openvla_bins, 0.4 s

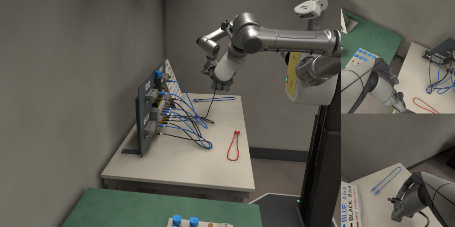R 226 -257 1949, -47 66 59, 80 5 59, 0, tips 18 39 121, 20 61 123, 7 49 67, -11 47 60. L 193 -110 1070, 25 35 90, 67 -74 10, 12, tips 16 -31 122, 18 -71 124, 7 -47 80, -11 -43 71. Base. Camera 759, 0 -93 -37

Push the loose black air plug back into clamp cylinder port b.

68 130 86 115 46 104 0 128 129 127 128 127 128 128 128 129 128 128 127 128 128 128 128 128 128 29 128 128 128 128 128 128 128 128 128 128 128 128 128 128 128
